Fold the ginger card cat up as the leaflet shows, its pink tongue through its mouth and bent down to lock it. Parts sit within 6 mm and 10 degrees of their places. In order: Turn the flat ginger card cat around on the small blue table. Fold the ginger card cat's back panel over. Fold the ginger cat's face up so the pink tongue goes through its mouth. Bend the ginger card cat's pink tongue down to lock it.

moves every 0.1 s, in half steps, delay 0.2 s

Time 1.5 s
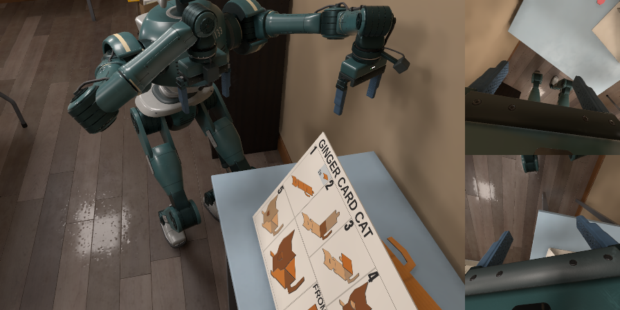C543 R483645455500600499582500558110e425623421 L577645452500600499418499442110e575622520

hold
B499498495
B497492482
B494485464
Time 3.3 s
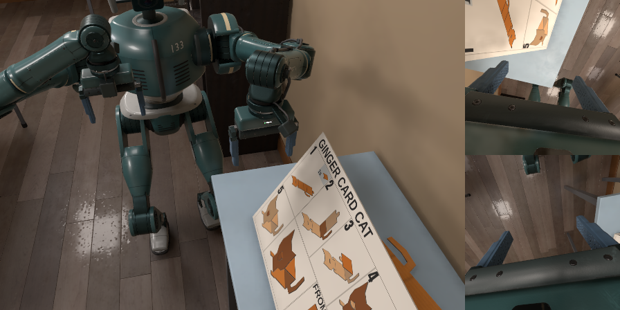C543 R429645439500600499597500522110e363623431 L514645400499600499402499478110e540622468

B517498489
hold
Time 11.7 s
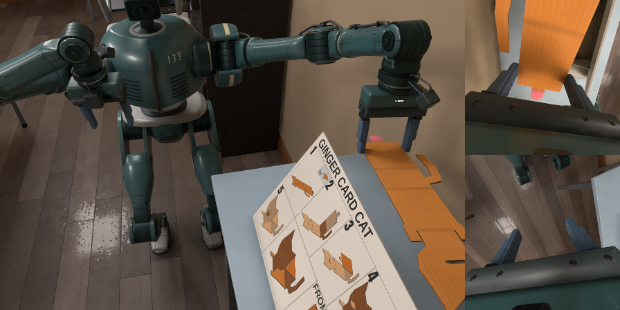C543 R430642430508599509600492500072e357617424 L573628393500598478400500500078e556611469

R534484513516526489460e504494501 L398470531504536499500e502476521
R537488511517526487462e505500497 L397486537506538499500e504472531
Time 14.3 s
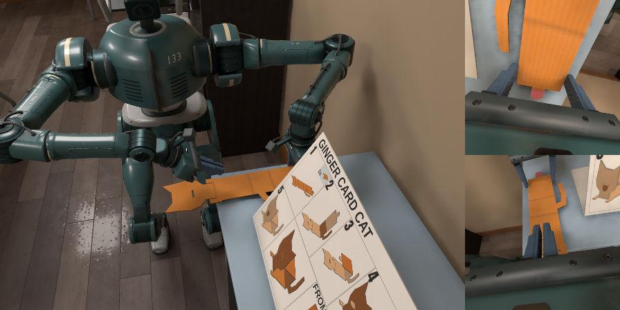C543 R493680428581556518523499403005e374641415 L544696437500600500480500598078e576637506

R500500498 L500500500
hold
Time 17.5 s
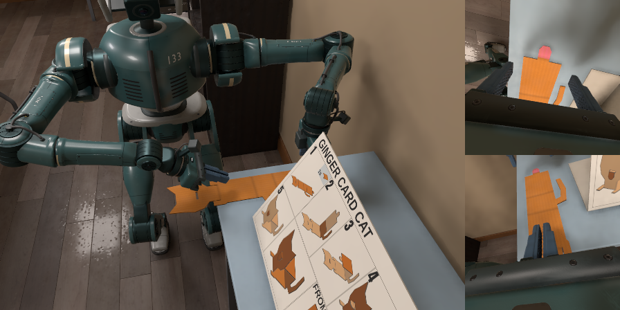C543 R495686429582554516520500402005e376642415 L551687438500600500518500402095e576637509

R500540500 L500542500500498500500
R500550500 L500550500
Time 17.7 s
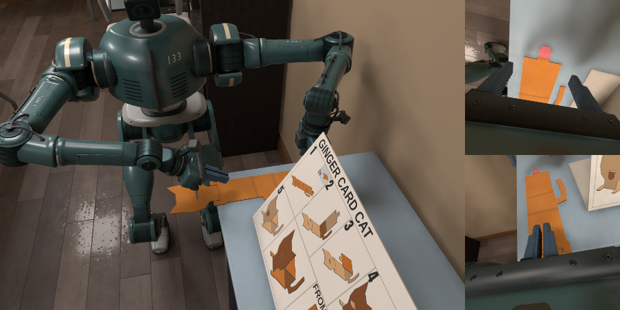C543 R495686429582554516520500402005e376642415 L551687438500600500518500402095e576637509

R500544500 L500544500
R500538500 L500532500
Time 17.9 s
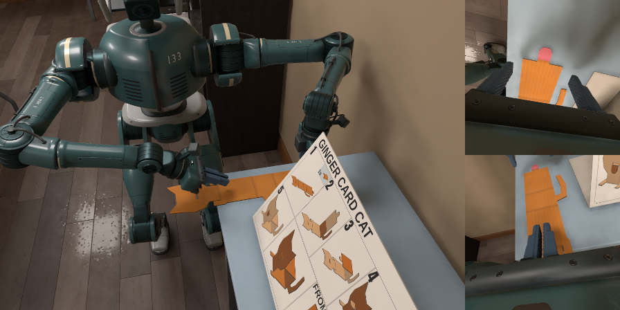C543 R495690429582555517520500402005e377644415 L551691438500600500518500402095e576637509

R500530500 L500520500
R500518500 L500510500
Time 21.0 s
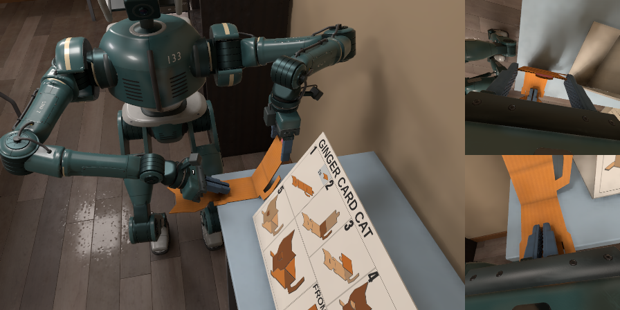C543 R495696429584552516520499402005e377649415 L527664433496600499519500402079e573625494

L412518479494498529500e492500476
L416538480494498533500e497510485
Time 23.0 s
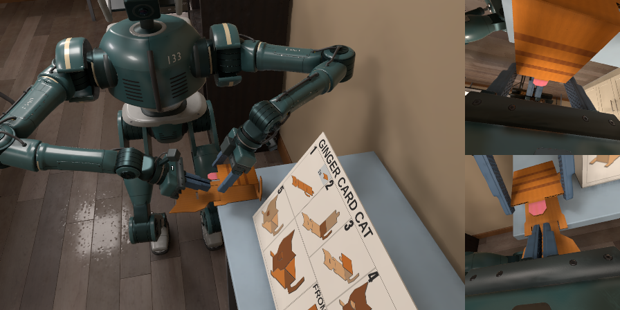C543 R481690427583554515518500402005e364646418 L489684425445583489519499402079e572635486

R535464507e537472489 L500512500
R561484512
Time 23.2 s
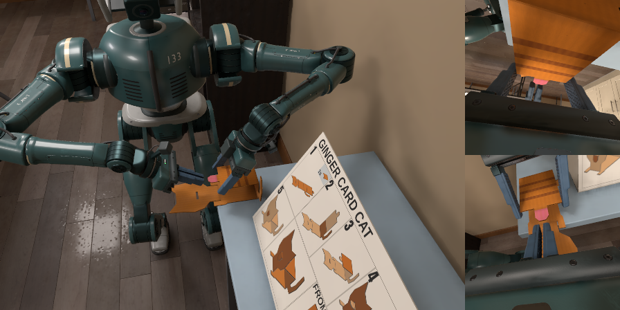C543 R479683426583554515518500402005e359643419 L489686425445583489519499402079e572636485

R571500512
R557510511
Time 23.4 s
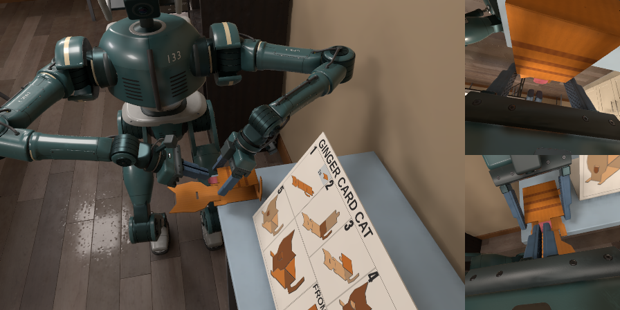C543 R484680427583554515518500402005e363640418 L489687425445583489519499402079e572636485

R533512506
R514508503
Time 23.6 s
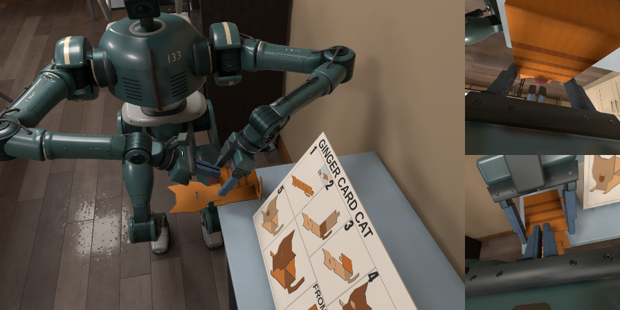C543 R491681429582554516518500402005e370638416 L489687425445583489519499402079e572636485

L500502500502500500514
hold
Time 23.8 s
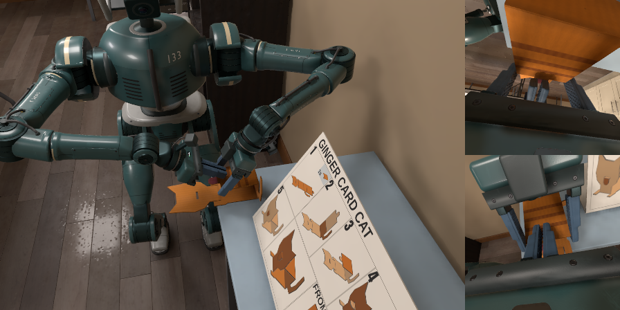C543 R494682429583554515518500402005e375638415 L489687425445583489519499402079e572636485

hold
L498500500
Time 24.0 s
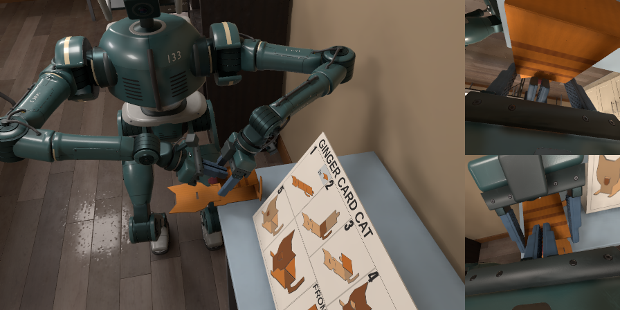C543 R494682429583554515518500402005e375638415 L489687425445583490519500402084e572636485

L502500500
L515496505501502496500
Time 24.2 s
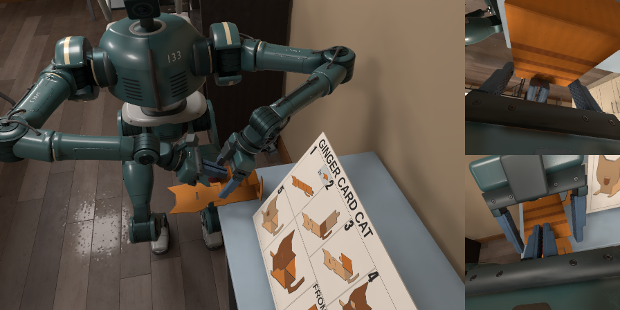C543 R494682429583554515518500402005e375638415 L489687425445583490519500402093e571636485

L531494508502502488500
L533508506502502478500
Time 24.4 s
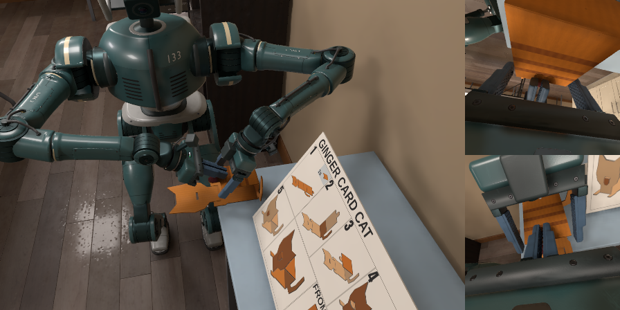C543 R494682429583554515518500402005e375638415 L489687426445583490519500402093e571636485

L527526505503502472500
L520536504506500471500
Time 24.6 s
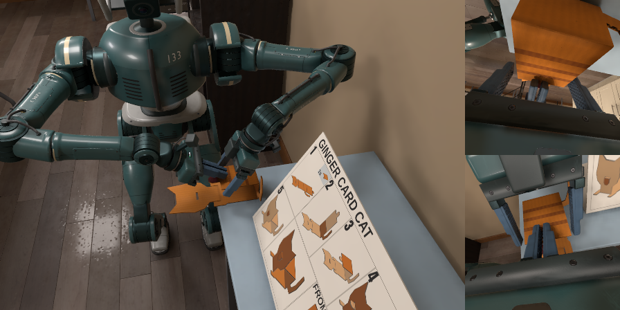C543 R494682429583554515518500402005e375638415 L493686426450586491518500402093e572635486

L516538503506500471500
L512534502505500473500
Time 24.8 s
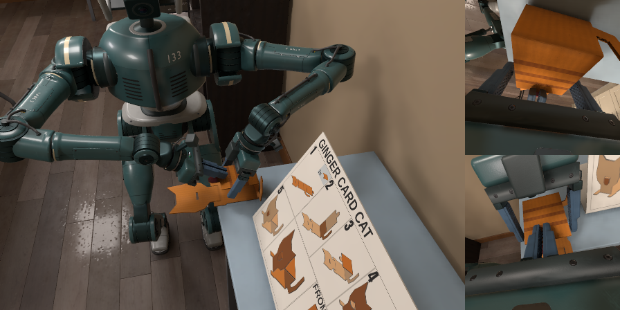C543 R494682429583554515518500402005e375638415 L496690427459591493517500401093e571634485

L508528502504500478500
L504520501503500486500
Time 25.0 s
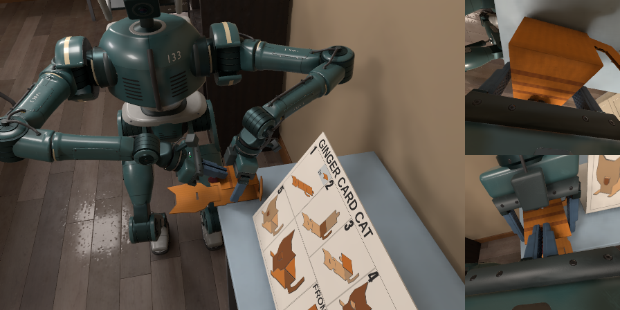C543 R494682429583554515518500402005e375638415 L497694427469595494517500401093e570634482

L502516500502500492500e494496489
Le497494495
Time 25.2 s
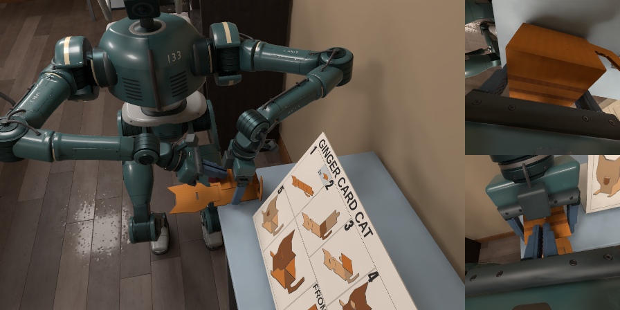C543 R494682429583554515518500402005e375638415 L498697427476597496517500402093e568633478

hold
hold
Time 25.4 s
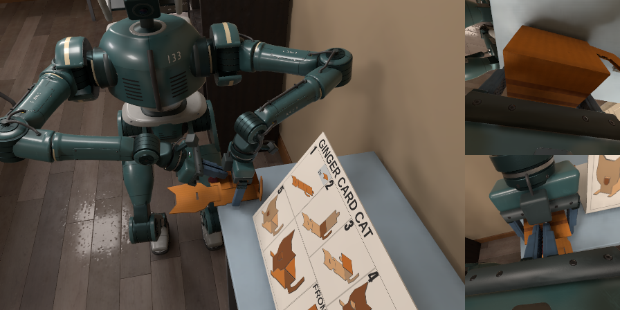C543 R494682429583554515518500402005e375639415 L498698427478597496517500402093e568633477

hold
R500502500
L500502500500500500497
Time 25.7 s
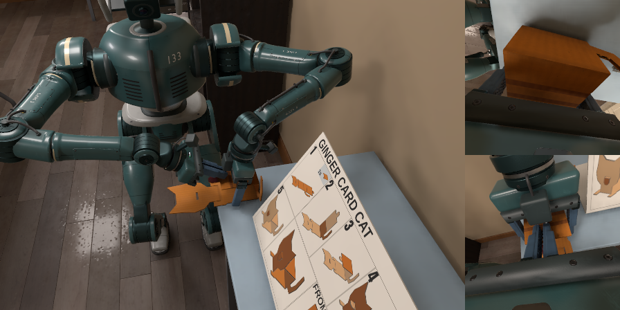C543 R494682429583554515518500402005e375639415 L498698427478597496517500402093e567632477

R500504500
hold
L500502500500500500497
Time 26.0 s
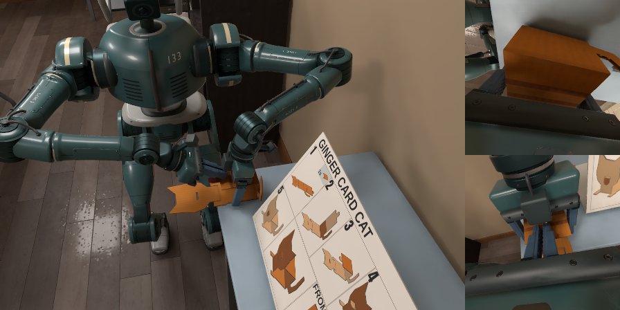C543 R494682429583554515518500402005e375639415 L498698427478597496517500402092e567632477

hold
L500502500500500500497
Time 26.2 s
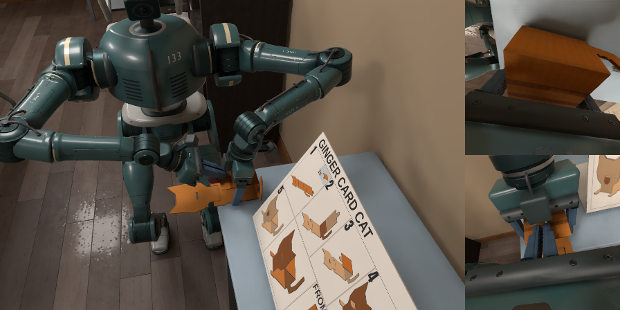C543 R494683429583554515518500402005e375639415 L498698427478597496517500402090e568632477

hold
L500502500500500500497
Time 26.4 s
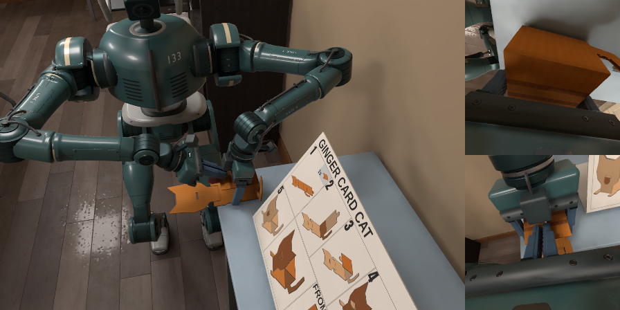C543 R494683429583554515518500402005e375639415 L498698427478597496517500402087e568632477

hold
L500502500500500500497
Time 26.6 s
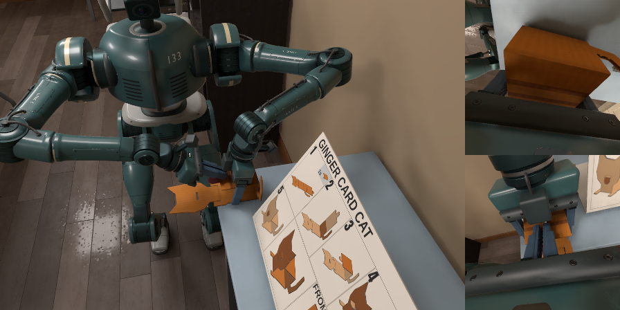C543 R494683429583554515518500402005e375639415 L498698427478597496517500402084e568632477

hold
L500502498500500500497
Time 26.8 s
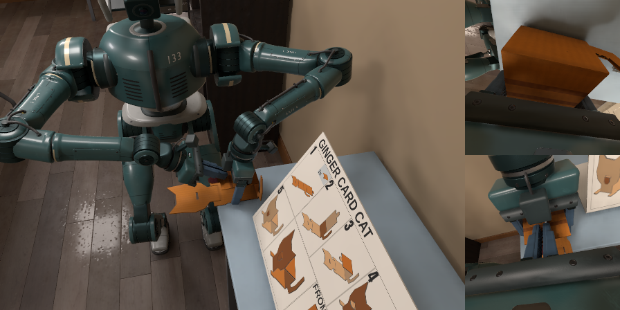C543 R494683429583554515518500402005e375639415 L498698428478597496517500402081e568632477

hold
hold
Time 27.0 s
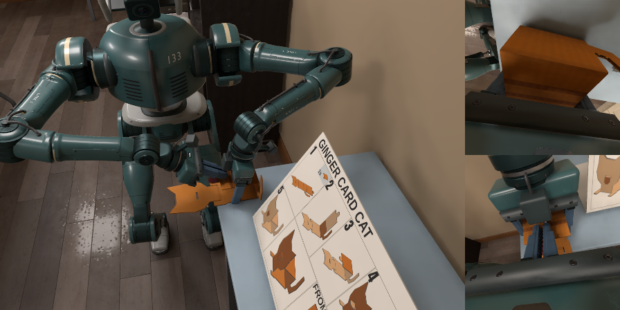C543 R494683429583554515518500402005e375639415 L498698428478597496517500402079e568632477

R498498498 L500502500
R487490493500498500500
R470482488
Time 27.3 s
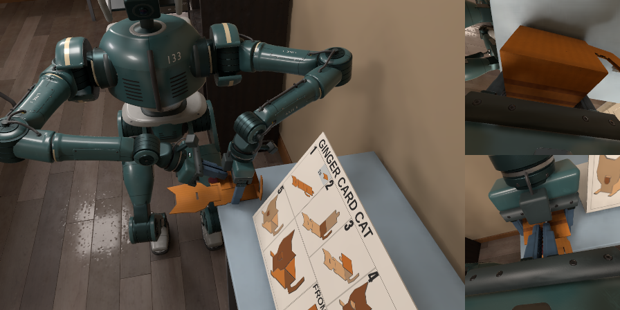C543 R494683429583554515518500402005e375639415 L498698427478597496517500402079e567632477

R440484484500498498500
R414492483501500496500
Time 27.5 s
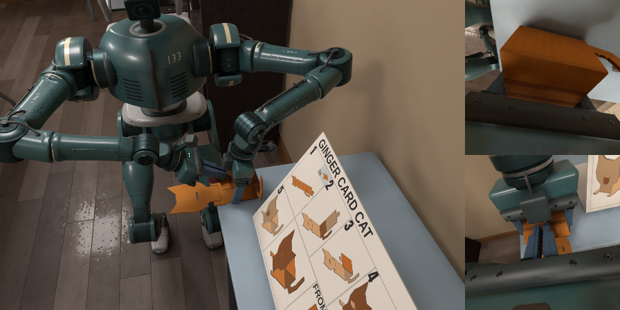C543 R493682429582554516519500402005e374639415 L498698427478597496517500402079e567632477

R398500480501500496500e397526535
R396508480501498496500e396532545 L500500500
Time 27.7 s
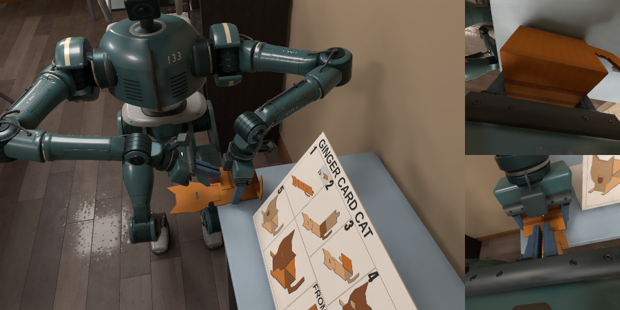C543 R487680427583554516519500402005e368640417 L498698427478597496517500402079e567632477

R398518480501498494500e404540553 L500488500
R406530482 L500474500
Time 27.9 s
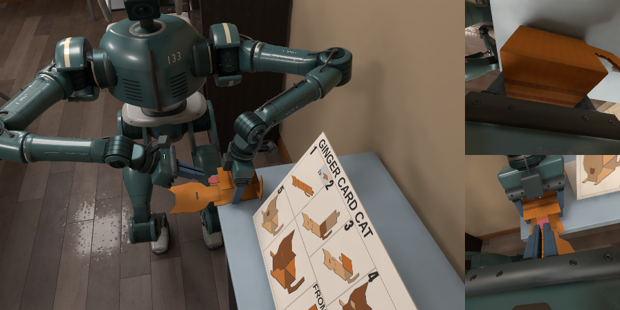C543 R477680425584553516519500402005e356643420 L498698427478597496517500402079e568633477

R425546486500500498500 L500464500
R451558491 L500462500
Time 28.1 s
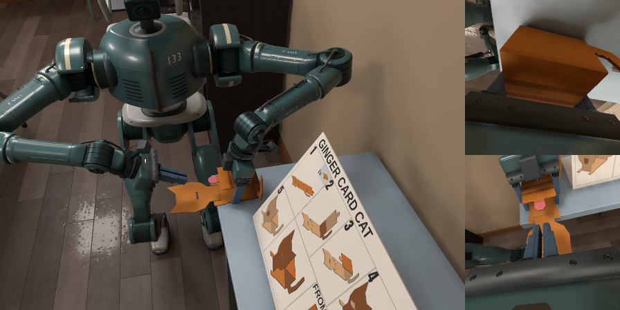C543 R466681423584551516519500402005e346647426 L498697427478598496517500402079e568632477

R480558496 L500472498
R506550501 L500484500
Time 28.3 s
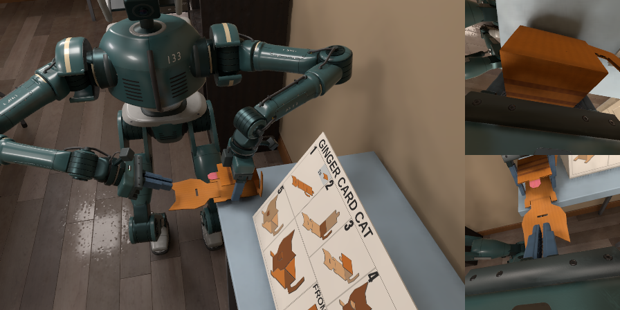C543 R458686421585550516519500402005e339651431 L498693428478597496517500402079e568631478

R529532506 L500496500
R541514508 L500504500
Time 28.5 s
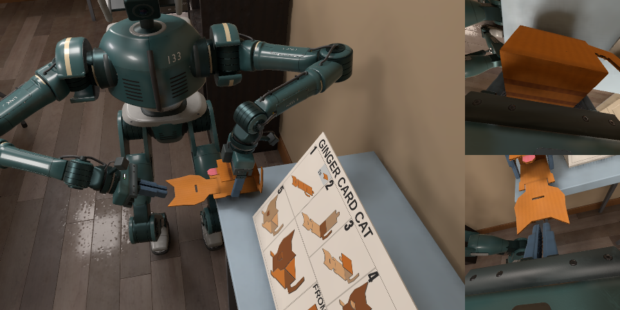C543 R455692421585550516519500402005e337654433 L498690427478597496517500402079e568630478

R540502506 L500512500
R534496504 L500520500
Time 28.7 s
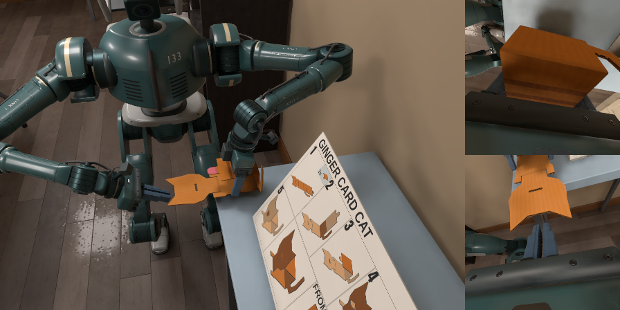C543 R458695422585550517519500402005e339656432 L498689427478597496517500402079e568630478

R526484505 L500526500
R519474506 L500530500
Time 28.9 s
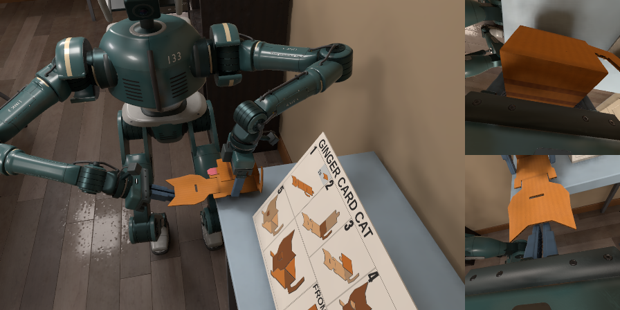C543 R462696422585550517519500402005e343656429 L498690427478597496517500402079e568630478

R523464507 L500528500
R531458506e524468480 L500522500
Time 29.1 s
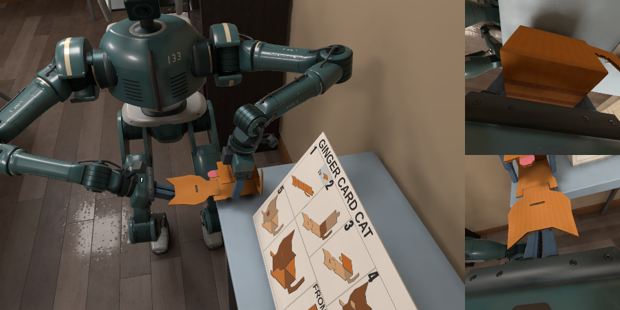C543 R465695423585550516519500402005e345655427 L498693427478598496517500402079e568631477

R539458508e531466477 L498514500
R539464508e537472479 L498506500
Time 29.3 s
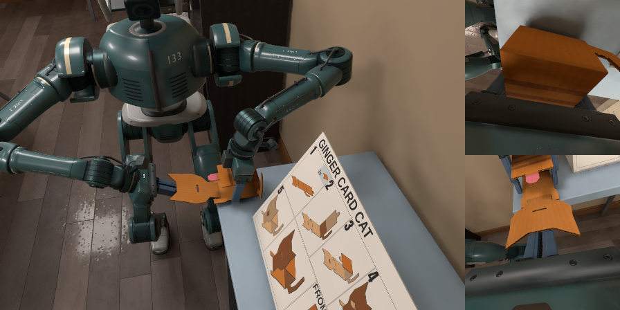C543 R467691423585550516519500402005e347653426 L498696427478597496517500402079e568632477

R531476506e525478485
R520486504
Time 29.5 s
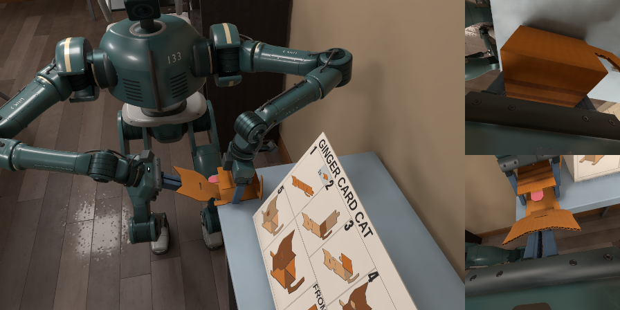C543 R471687424585550517519500402005e350649424 L498698427478597496517500402079e568633477

R510494500
hold
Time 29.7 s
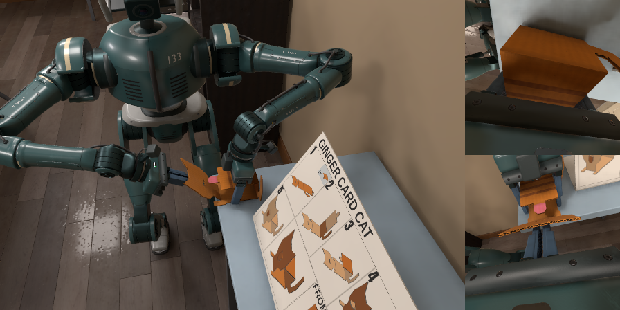C543 R474684425585550517519500402005e354647422 L498698427478597496517500402079e568633477

hold
hold
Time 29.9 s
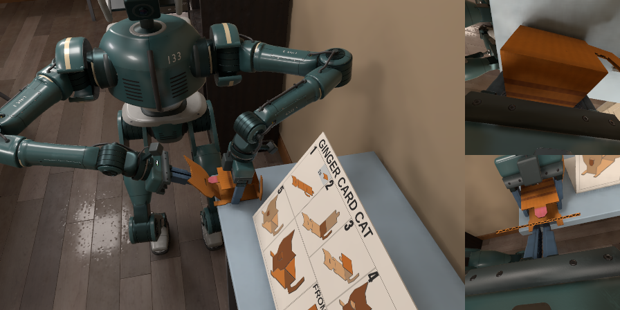C543 R475683425585550516519500402005e355646421 L498698427478597496517500402079e568633477

R507494503
R515488505500498500500
R519488506
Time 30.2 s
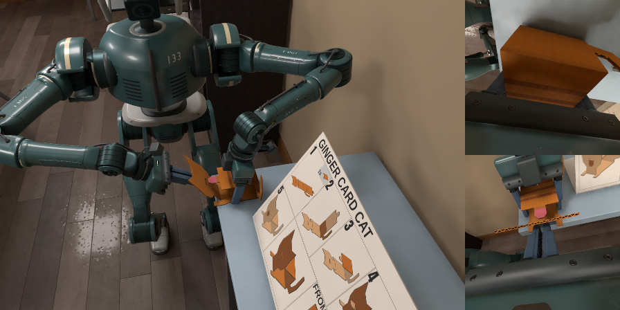C543 R476683425585550516519500402005e355646421 L498698427478598496517500402079e568633477

R518490503
R516494503
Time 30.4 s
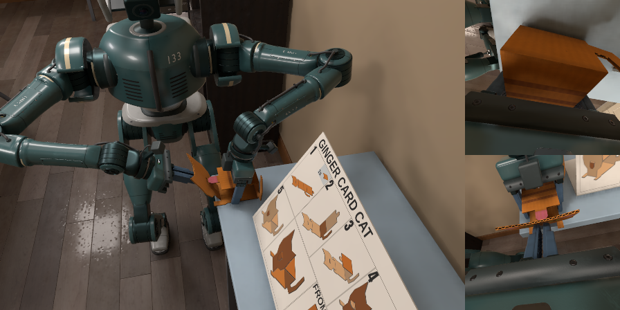C543 R477682425585550517520500402005e356645421 L498698427478598496517500402079e568633477

R518494503
R520496504
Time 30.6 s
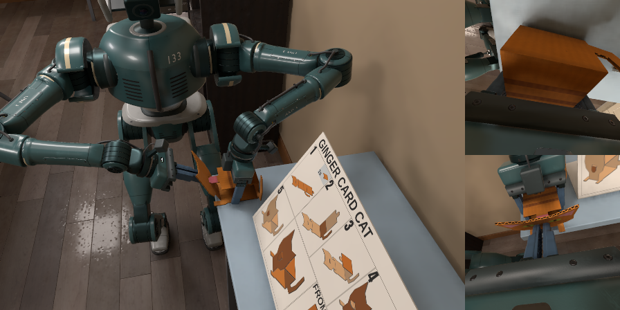C543 R479681426585550517520500402005e358645420 L498698427478598496517500402079e568633477

R522496504
R522500504
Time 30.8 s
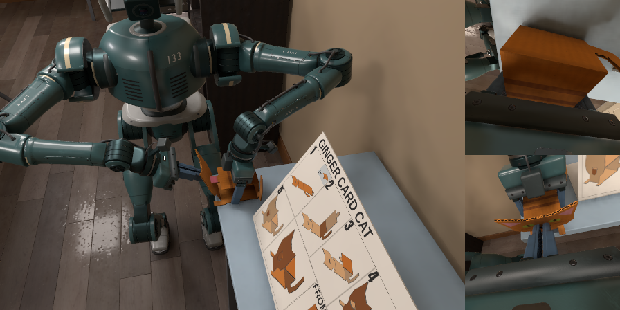C543 R481680426585550517520500402005e360644419 L498698427478598496517500402079e568633477

R522504504
R518510503
